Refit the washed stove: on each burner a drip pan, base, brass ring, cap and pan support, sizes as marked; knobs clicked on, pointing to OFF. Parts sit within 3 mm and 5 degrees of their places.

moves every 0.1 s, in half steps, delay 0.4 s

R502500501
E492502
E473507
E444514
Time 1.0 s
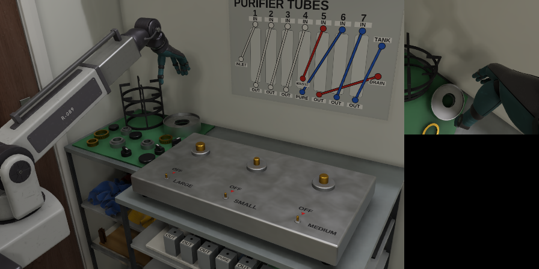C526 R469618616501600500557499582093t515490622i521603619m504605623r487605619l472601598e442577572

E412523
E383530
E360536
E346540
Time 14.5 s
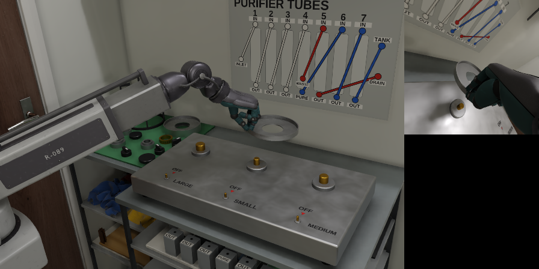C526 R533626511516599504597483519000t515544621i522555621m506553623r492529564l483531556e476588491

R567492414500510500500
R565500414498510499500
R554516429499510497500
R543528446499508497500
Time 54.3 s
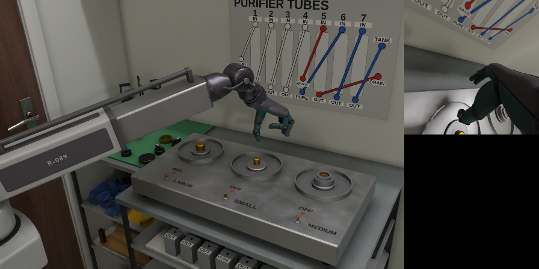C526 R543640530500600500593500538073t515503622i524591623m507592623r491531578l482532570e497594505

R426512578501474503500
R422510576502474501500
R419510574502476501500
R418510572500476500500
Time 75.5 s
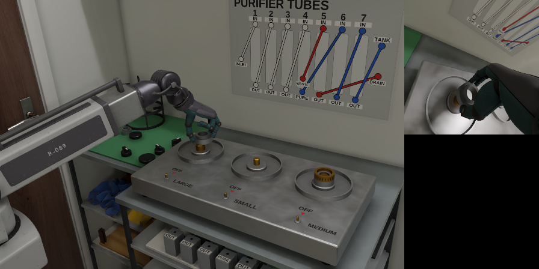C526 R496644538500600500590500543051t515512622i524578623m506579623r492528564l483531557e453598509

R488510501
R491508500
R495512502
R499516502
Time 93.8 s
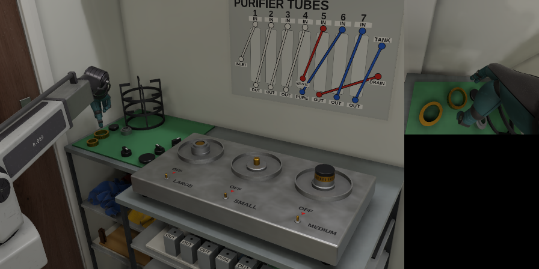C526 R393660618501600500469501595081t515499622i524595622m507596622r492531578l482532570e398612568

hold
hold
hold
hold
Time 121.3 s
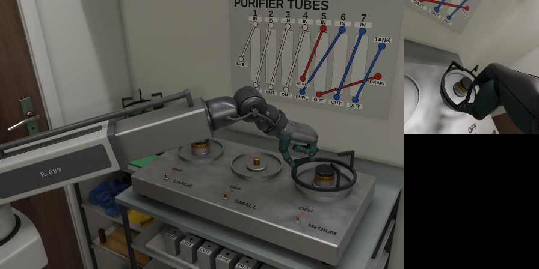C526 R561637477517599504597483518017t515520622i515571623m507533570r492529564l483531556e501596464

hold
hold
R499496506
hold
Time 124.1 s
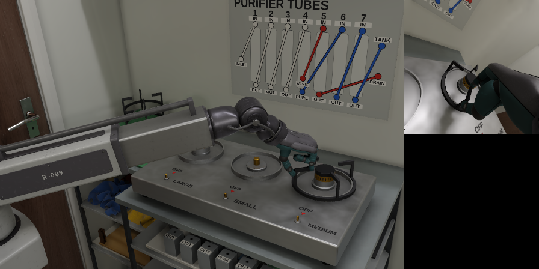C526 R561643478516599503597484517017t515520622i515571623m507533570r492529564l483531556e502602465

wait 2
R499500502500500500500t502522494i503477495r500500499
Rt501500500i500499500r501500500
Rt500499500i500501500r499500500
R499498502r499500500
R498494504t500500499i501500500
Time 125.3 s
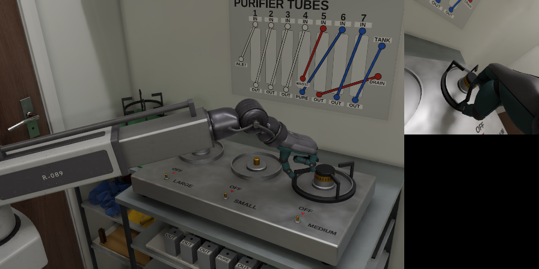C526 R561643478516599503597484517021t515517621i515574623m507533570r491529565l483531557e502601465

R502460501t500503500i500499500m499502511r499501508l500501507
R502476501m500501505r500501503
R501488503m500501503r500501503l500501502
Rt500501500m500501502r500501503l500501502
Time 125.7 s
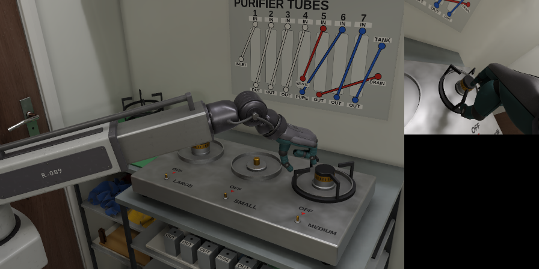C526 R561636478516599503597484517026t515514622i515579623m507533577r492530570l482531561e502595465

hold
Rm500501502l501500503
hold
Rm500501501l500500501
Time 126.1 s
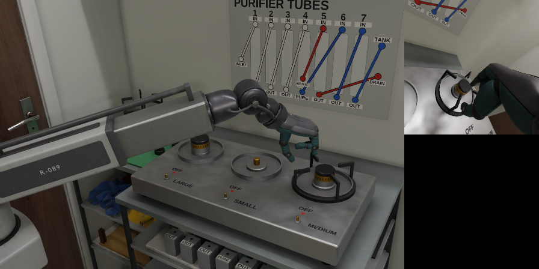C526 R561631478516599503597484517024t515517622i515578623m506535585r492531575l482532567e502592465

R500502500l500500501
hold
hold
R501500503
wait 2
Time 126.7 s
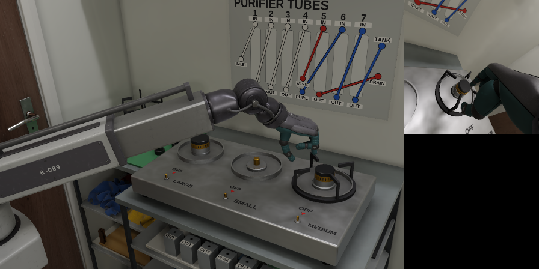C526 R561632478516599503597484516024t515517622i515578623m506536587r491531578l482533570e502592465

B496502500
B485508500
B472514500
B465518500
B466518500
B476513500
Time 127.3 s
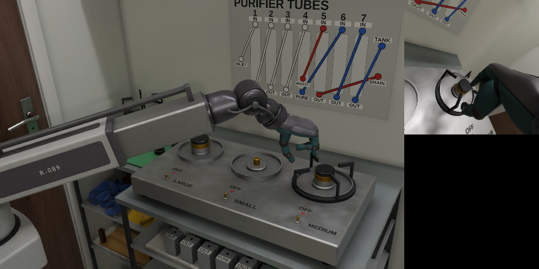C526 R559633477516599503597484517024t515517622i515578623m506536587r491532578l482532570e499592464

hold
hold
hold
hold
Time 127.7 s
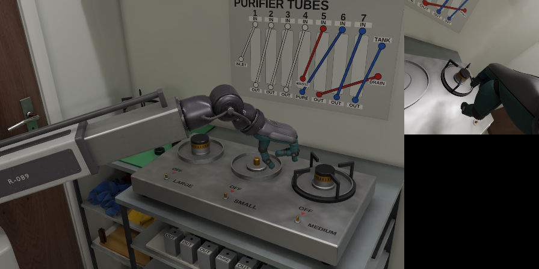C526 R544631469517599503597483516024t515517622i515578623m506536587r491532578l482532570e486592457

hold
hold
hold
R490500518500496500500t500499500i500501500
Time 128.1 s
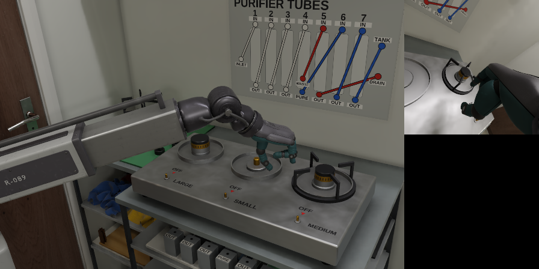C526 R545632469516599503597484517024t515517622i515578623m506536587r491532578l482532570e486592457

R478498536500490500500t500495500i500505500
R461498559500482500500
R449498577500478500500i500503500
R441498588500474500500
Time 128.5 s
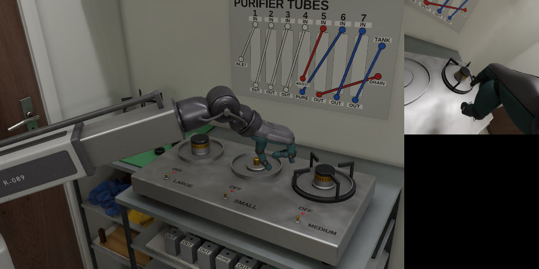C526 R544632470516599503597484518025t515517622i515578623m506536587r491532578l482532570e485592457

R440498590500472500500
R439498592500472500500
R440498595502472501500
R438498594502472501500
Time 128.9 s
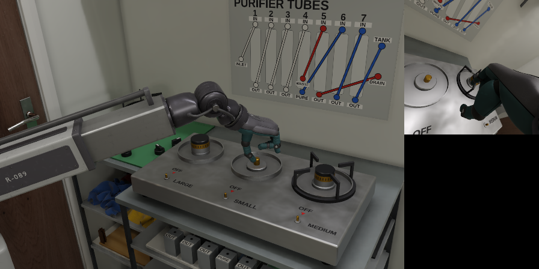C526 R534631485516599506593483532032t515513622i515583623m506536587r491532578l482532570e477592466

R439496592502472501500
R439496592500472500500
R441498593499472502500
R441498593501472503500
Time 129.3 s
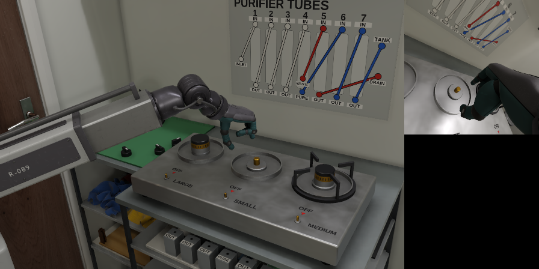C526 R520631505515599509584483551032t515513622i515583623m506536587r491532578l482532570e468592477

R440496593502472501500
R440496593502474501500
R441498593502474501500
R441498593502472501500
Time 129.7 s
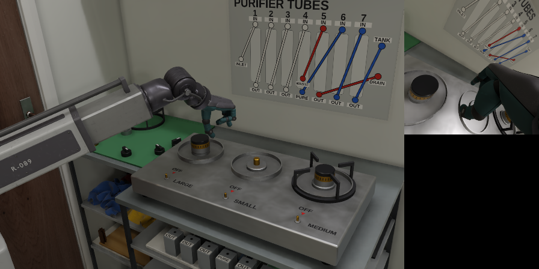C526 R507630525512599511572484567032t515513622i515583623m506536587r491532578l482532570e461591489

R439498592502472501500
R439496592500472500500
R441496591500472500500
R441498591502472501500
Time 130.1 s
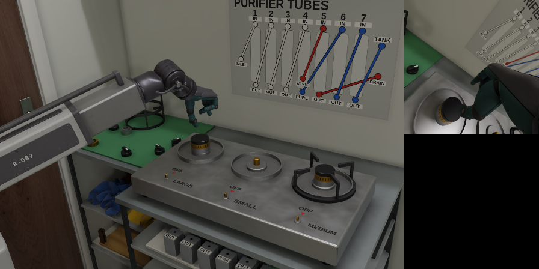C526 R494629545510599514557483580032t515513622i515583623m506536587r491532578l482532570e455590502

R441498591502472501500
R441498591502472501500
R440496593502472501500
R440498593502474501500
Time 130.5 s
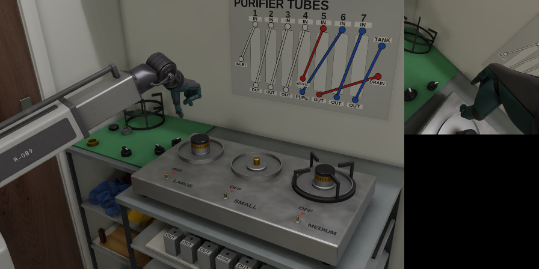C526 R480629565507599515539483590032t515513622i515583623m506536587r491532578l482532570e450590517

R440498593502474501500
R441500591502472501500
R441502591500472500500
R441504591500472500500
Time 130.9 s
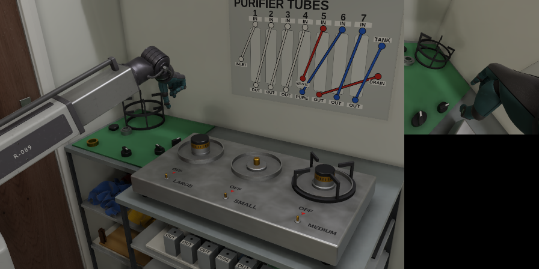C526 R467628586504599516520483596032t515513622i515583623m506536587r491532578l482532570e445589533

R441506591501472503500
R442510589501474503500
R443516588502474501500
R448526579502476501500
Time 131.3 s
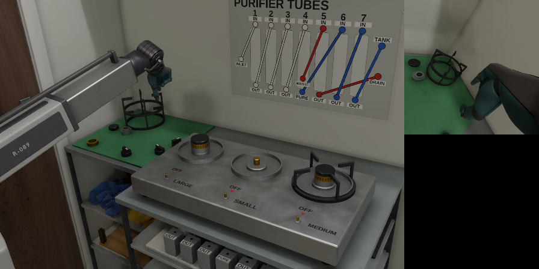C526 R453628606501599517500483599032t515513622i515583623m506536587r491532578l482532570e441589551

R458536564502482501500
R477538538502490501500
R493530512
R500518500
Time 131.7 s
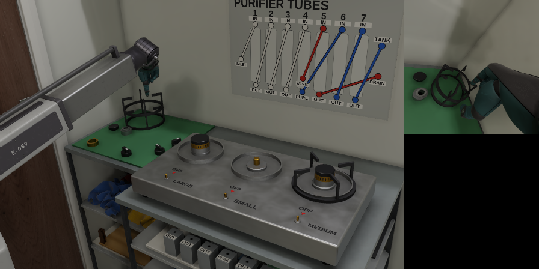C526 R441632624497599516481483597032t515513622i515583623m506536587r491532578l482532570e437592570

R503506499500500500500
R503500499
hold
hold
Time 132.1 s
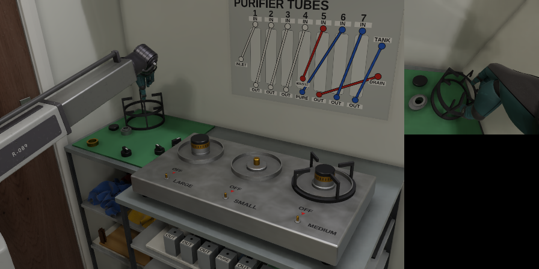C526 R437639629496599517477483596032t515513622i515583623m506536587r491532578l482532570e436597575

hold
hold
R504498497
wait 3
R504516497
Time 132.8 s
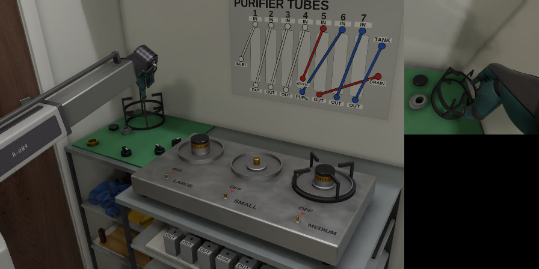C526 R438639629496599516476483596032t515513622i515583623m506536587r491532578l482532570e436597575

R505532496
R504536497
R501530498
R501516498
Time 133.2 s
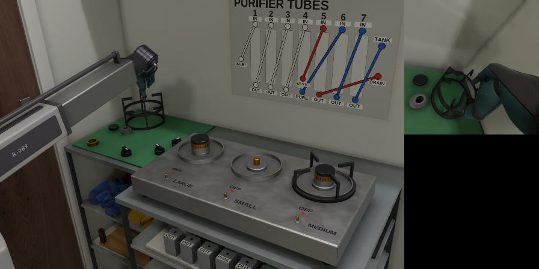C526 R438639629496599516476483596032t515513622i515583623m506536587r491532578l482532570e436598574

hold
R502500501
hold
hold
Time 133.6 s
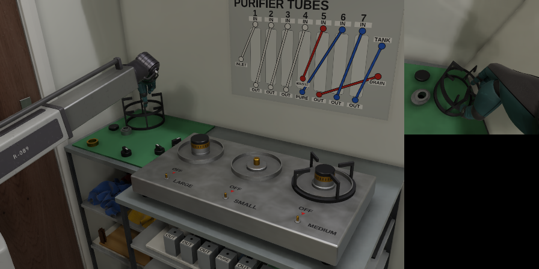C526 R438646628496599516476483596032t515513622i515583623m506536587r491532578l482532570e437604574

R501500498
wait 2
R500502500t500501500i500501500
R499506502t500505500i500497500
Rt500508500i500494500
Rt500510500i500490500
Rt500508500i500490500
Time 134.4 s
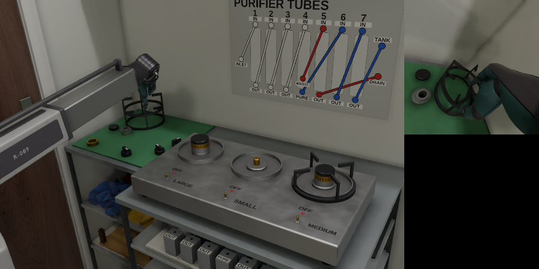C526 R438646628496599516476483596032t515513622i515583623m506536587r491532578l482532570e437604574

Ri500503500
Rt501510497i501485498m500499498r500499498l501500499
Rt503526490i504467492m500498496r500499496l501499496
Rt505538482i507453483m500498496
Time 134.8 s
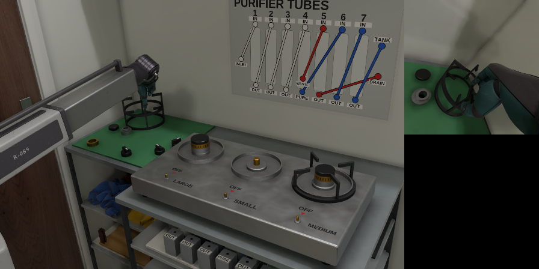C526 R438647629496599516476483596021t515520622i515577623m506536587r491532578l482532570e436605574

Ri507458484m500498496r500499496l501499496
Rt505543480i507456483m500498496r500499496l502500496
Rm500498496r500499496
Rm500499496r500499496l501500496
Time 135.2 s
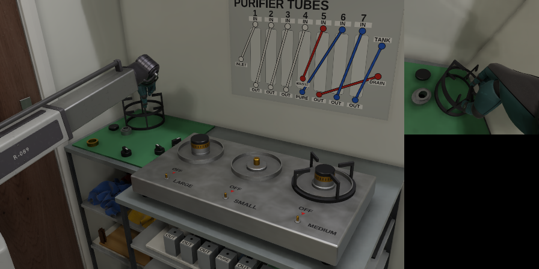C526 R438647629496599516476483596018t515521621i515572623m506535583r492531575l482531566e436605574

R503494499m500499496r500499496l500499496
R502488496t506542480i507455482m500499496r500499496l500499496
R505476491503504499500m500499496r500499496l500500497
R508466481503508499500m500499496r500499496
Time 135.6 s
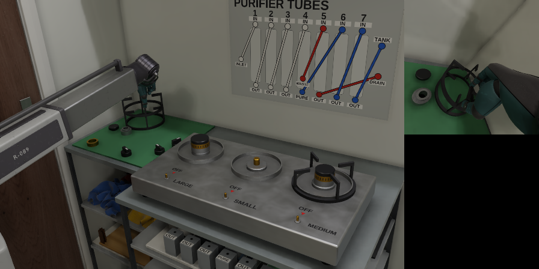C526 R438647629496599516476484596016t514522621i515573623m507533579r492530572l484531562e436604574

R514456466504514502500
R520452454504522502500i507456483m500500497r500500497l501500499
R526456439502530501500
R529464429500534500500t507541481m500501498
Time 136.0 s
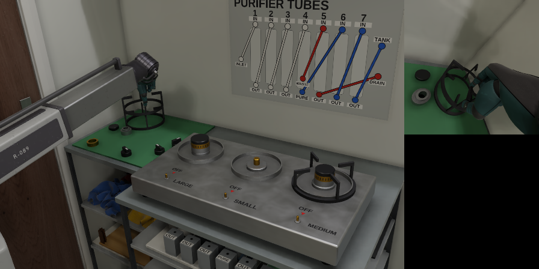C526 R439643627497599516479484596016t514521622i515573623m507532574r492528567l483531558e436601572

R531472426500536500500
R532476424502538501500
R532482424503538499500
R532486424501538498500t504541481i507457484m500500499r500501498
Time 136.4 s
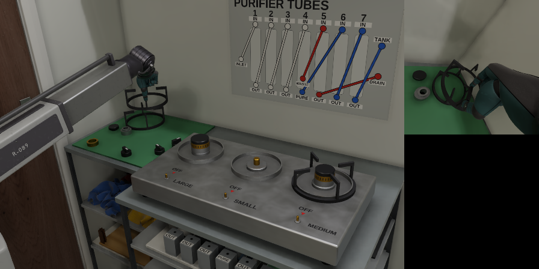C526 R444634615500599517499483599016t514521622i515573623m507532571r492528565l484531556e434594559

R532486424500538500500
R532488424500538500500
R532490424500538500500
R532490424498538499500
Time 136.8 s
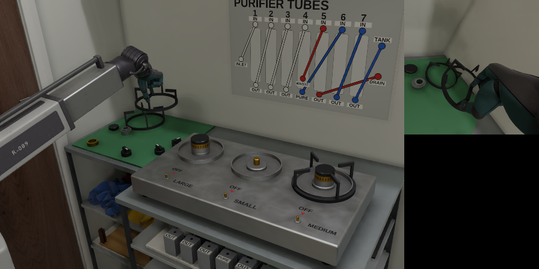C526 R451631599505598517527482595016t516521622i515573623m507532570r492528565l484531556e429591543

R534490425499538497500
R534492425501538498500
R534494425500538500500
R534496425498538499500
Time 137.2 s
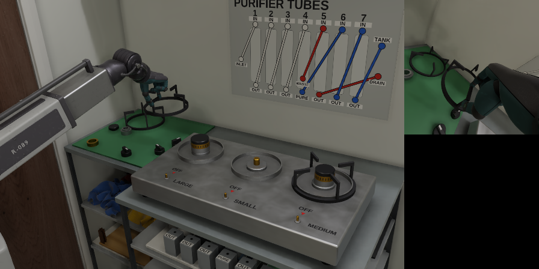C526 R457628582508599515552483583016t515521622i515573623m507532570r492529565l484531556e426590531

R534496425499538497500
R531498426499538497500
R531500426500538500500
R534504425500538500500
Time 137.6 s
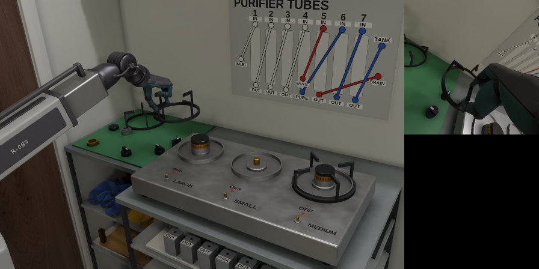C526 R465627565512599512574483566016t515521622i515573623m507532570r492529565l484531556e424589521

R532510429498536499500
R532516433498534499500
R526524444498530499500
R522530455498524499500
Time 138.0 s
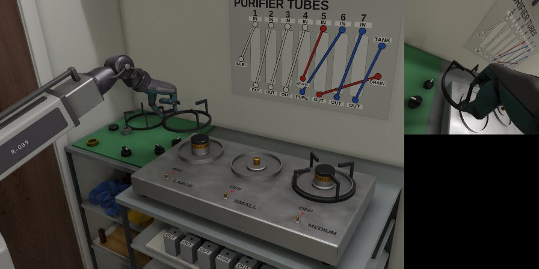C526 R472628547515598508590483540016t515521622i515573623m507532570r492529565l484531556e424590513

R514528469498516499500
R510526482499510497500
R504516493
R501508498
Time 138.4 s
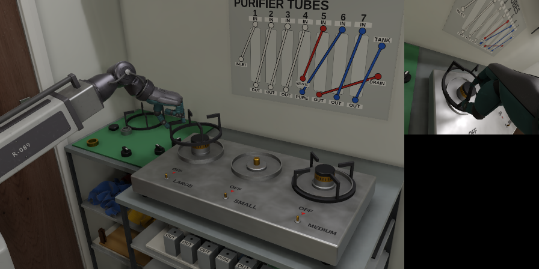C526 R477634535516599505596483521016t515521622i515573623m507532570r492529565l484531556e425594508

hold
R501500503
hold
hold
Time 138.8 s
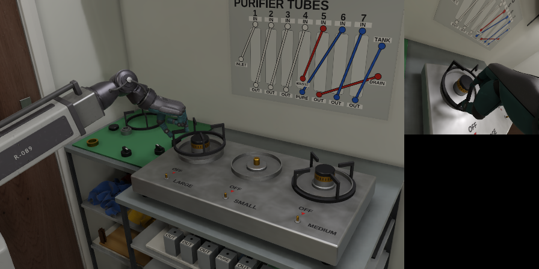C526 R478637534517599504597483518016t515521622i515573623m507532570r492529565l484531556e425598507

R500498500499500497500
hold
hold
R501506503499502497500
